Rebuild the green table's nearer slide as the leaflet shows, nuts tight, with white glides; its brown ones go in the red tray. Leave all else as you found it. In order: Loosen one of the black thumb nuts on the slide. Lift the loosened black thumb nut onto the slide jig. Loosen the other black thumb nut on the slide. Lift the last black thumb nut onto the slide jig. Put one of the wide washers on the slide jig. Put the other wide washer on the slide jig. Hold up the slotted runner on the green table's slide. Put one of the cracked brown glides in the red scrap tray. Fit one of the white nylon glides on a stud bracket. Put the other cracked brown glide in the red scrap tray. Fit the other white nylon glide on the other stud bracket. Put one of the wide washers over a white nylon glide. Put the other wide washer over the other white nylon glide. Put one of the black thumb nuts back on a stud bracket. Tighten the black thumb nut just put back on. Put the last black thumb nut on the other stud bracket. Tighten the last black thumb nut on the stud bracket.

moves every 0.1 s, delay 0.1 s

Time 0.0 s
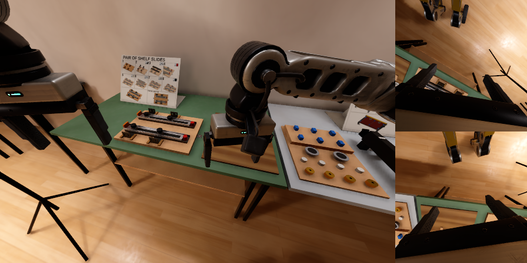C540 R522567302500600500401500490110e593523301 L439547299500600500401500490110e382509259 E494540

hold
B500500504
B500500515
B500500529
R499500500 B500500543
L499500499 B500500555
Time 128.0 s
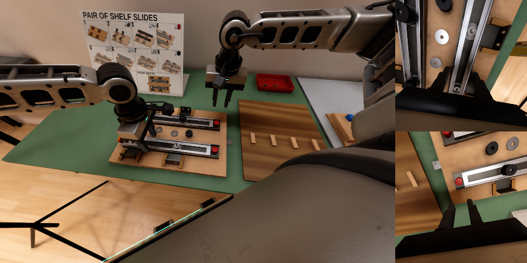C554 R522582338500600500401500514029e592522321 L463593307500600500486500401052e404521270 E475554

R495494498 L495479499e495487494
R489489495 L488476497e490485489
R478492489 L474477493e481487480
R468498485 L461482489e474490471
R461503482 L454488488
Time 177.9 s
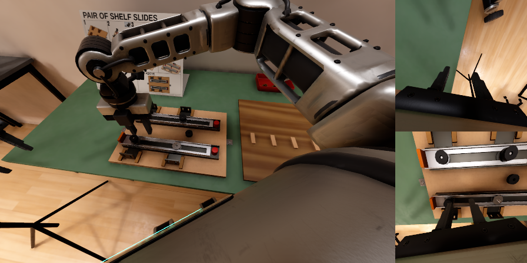C554 R460584311500600500599500514036e530521329 L384582287500600500486500401052e376521215 E475554

R524501504500446500500
R525501504500446499500
R525501504500446499500
R524501504500446500500
R524502504500446500500
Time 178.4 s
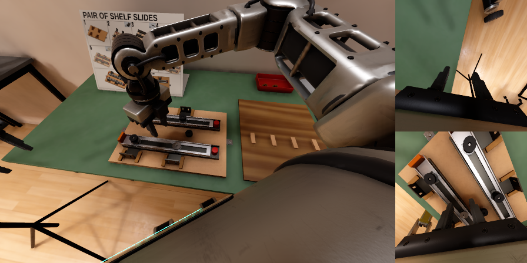C554 R474585313500600500542500591036e543522332 L384582286500600500486500401052e376521215 E475554

R524502505500446500500
R524502505500446500500e525500500
R524503504500446500500e524499499
R523506504500446500500e522500498
R522508504500446500500e523504498
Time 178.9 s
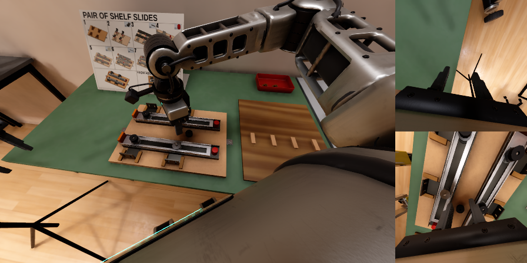C554 R486586315499600500447500585036e556523333 L384582287500600500486500401052e376521215 E475554

R517509503500446500500
R512510502500447500500
R506509501500447499500
R502506500501450500500
R500503500500468500500
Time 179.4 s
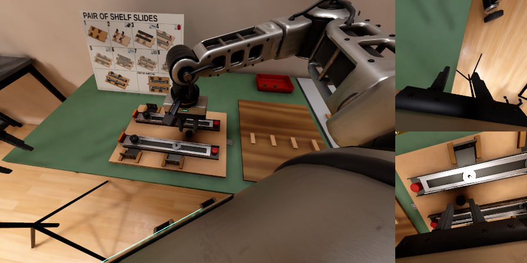C554 R494591317500600500400500502036e564526332 L384582287500600500486500401052e376521215 E475554

R500501500500488500500
hold
hold
hold
R500506500500502500500
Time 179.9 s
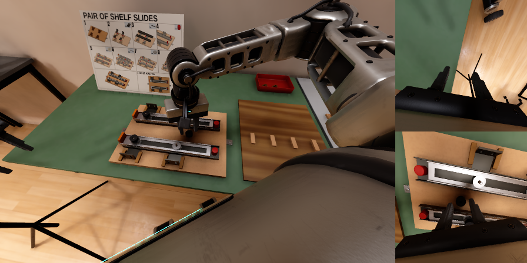C554 R494592317500600500403500474036e564526332 L384582287500600500486500401052e376521215 E475554

R500512500500504500500
R500514500500506500500
R500512500500505500500
R501508500500503500500
Re499497501
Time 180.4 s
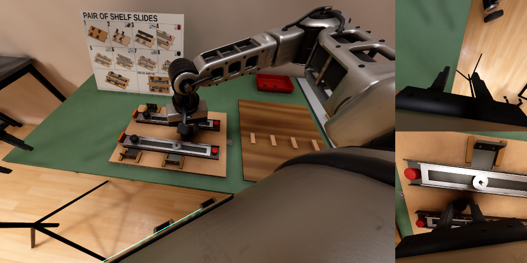C554 R494597317500600500402500481036e564529332 L384582287500600500486500401052e376521215 E475554

hold
R499499500500500500479
hold
hold
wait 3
R500496500
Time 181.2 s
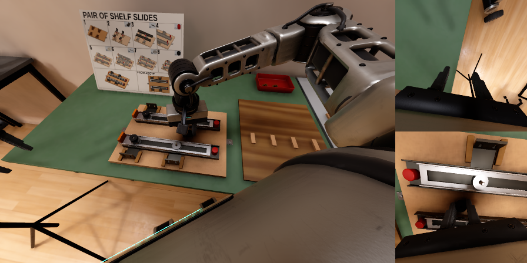C554 R494597317500600500402500482024e564528332 L384582287500600500486500401052e376521215 E475554

R500492500
R500488500
R500485500500497500500
R498482498500482500500
R494480494500465500500
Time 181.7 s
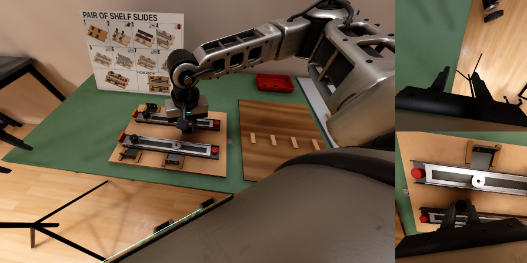C554 R494590316500600500404500471024e564525332 L384582287500600500486500401052e376521215 E475554

R486480487500456500500
R479481481500455499500
R475486478500455499500
R477492479500455500500
R483500484500455501500e479498500
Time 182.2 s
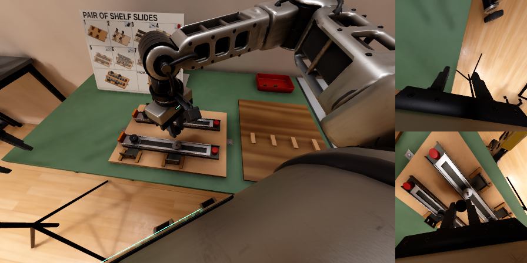C554 R484582307500600500456500410024e551521333 L384582287500600500486500401052e376521215 E475554

R489506490500459501500
R495507496500474500500
R499506499
hold
hold
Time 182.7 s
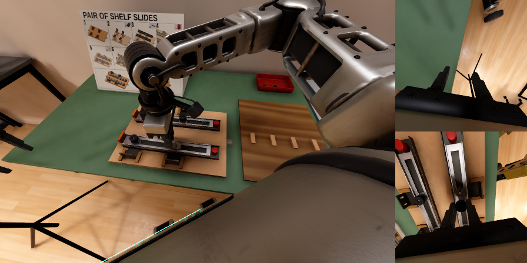C554 R481585304500600500494500400024e547522333 L384582287500600500486500401052e376521215 E475554

hold
R506503499
R512506499
R511507499
R505508500
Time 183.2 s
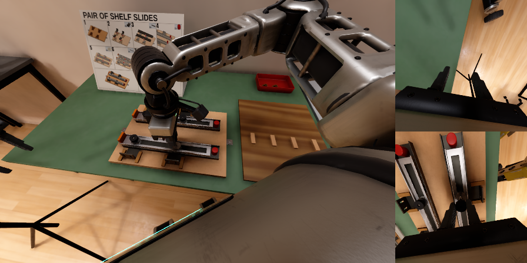C554 R484586304500600500494500400024e549523333 L384582287500600500486500401052e376521215 E475554

R501509500
R500510500
R500510500500499500500
R500509500500503500500
R500505500500523500500
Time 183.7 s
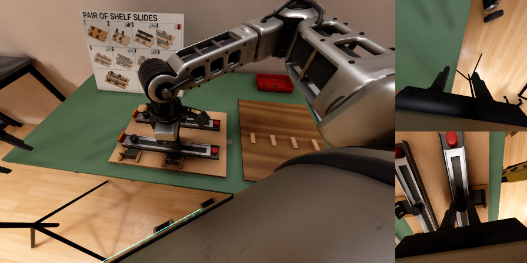C554 R485591304500600500494500400024e550526333 L384582287500600500486500401052e376521215 E475554

R500502500500544500500
R500501500500555500490
R500501500500557500500e500501500
R500501500500557500500
R500501500500557500500
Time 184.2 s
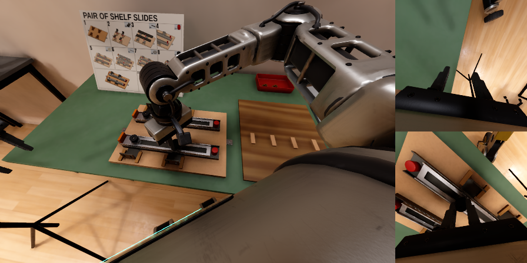C554 R485592304500600500421500438023e550527333 L384582287500600500486500401052e376521215 E475554

R500501500500557500500
R500501500500557500500
R500501500500557500500e501499501
R500501500500557500500
R500501500500557500500
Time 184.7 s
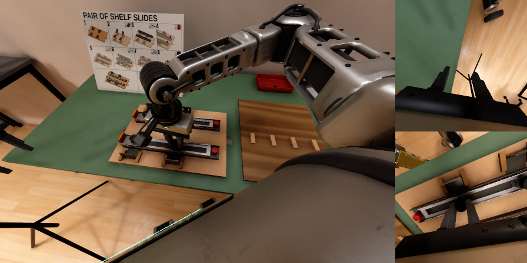C554 R485592304500600500407500537023e550528333 L384582286500600500486500401052e376521215 E475554

R500501500500557500500
R500501500500557500500
R500501500500557500500
R500501500500556500500
R500501500500556500500
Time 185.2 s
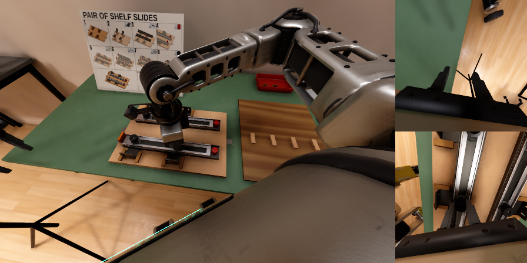C554 R485592304500600500486500599023e551530333 L384582287500600500486500401052e376521215 E475554

R500501500500557500500e500501500
R500501500500557500500
R500501500500557500500
R500501500500557500500
R500501500500557500500
